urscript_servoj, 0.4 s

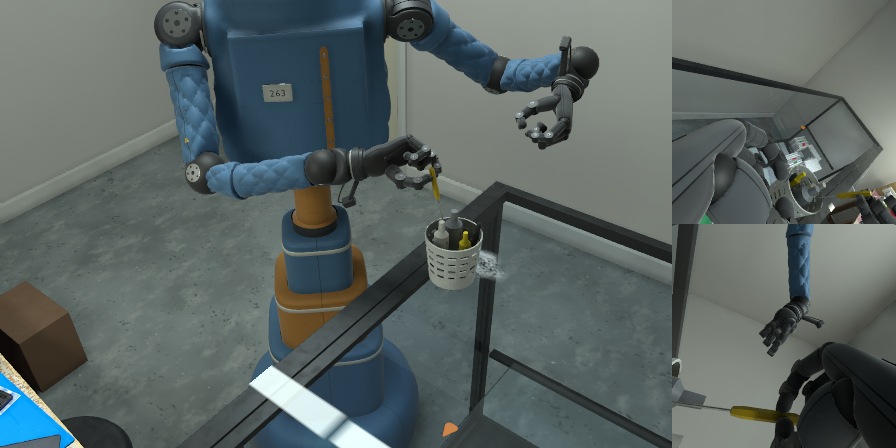R joints 38 -1 -58 90 -92 20 57, 432 249 1226, 69 72 -9, -66 68 32, 0, tips 17 33 107, 24 53 109, 6 44 67, -13 41 60. L joints -25 43 53 114 106 -76 45, 338 438 1247, 19 -94 -29, -91 -28 30, 6, tips 17 -30 107, 25 -62 109, 6 -44 75, -13 -40 66. Torso joints 555. Camera 1527 41 1934, -81 1 -59, 6 100 -6
servoj([0.6609, -0.0181, -1.0191, 1.5717, -1.6098, 0.3568, 0.9940]) # right
rq_move(255) # right
set_thumb([0.017, 0.033, 0.107]) # right
set_index([0.024, 0.053, 0.109]) # right
set_middle([0.006, 0.044, 0.067]) # right
set_ring([-0.013, 0.041, 0.060]) # right
servoj([-0.4302, 0.7514, 0.9237, 1.9870, 1.8474, -1.3274, 0.7843]) # left
rq_move(238) # left
set_thumb([0.017, -0.030, 0.107]) # left
set_index([0.025, -0.062, 0.109]) # left
set_middle([0.006, -0.044, 0.075]) # left
set_ring([-0.013, -0.040, 0.066]) # left
set_torso([0.555])

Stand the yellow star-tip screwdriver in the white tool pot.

servoj([0.5861, -0.0328, -1.0262, 1.4385, -1.2442, 0.3642, 0.5248]) # right
rq_move(254) # right
set_thumb([0.018, 0.037, 0.105]) # right
set_index([0.024, 0.051, 0.108]) # right
set_middle([0.006, 0.044, 0.068]) # right
servoj([-0.4304, 0.7519, 0.9254, 1.9877, 1.8484, -1.3282, 0.7856]) # left
rq_move(237) # left
set_index([0.026, -0.062, 0.109]) # left
set_middle([0.006, -0.044, 0.074]) # left
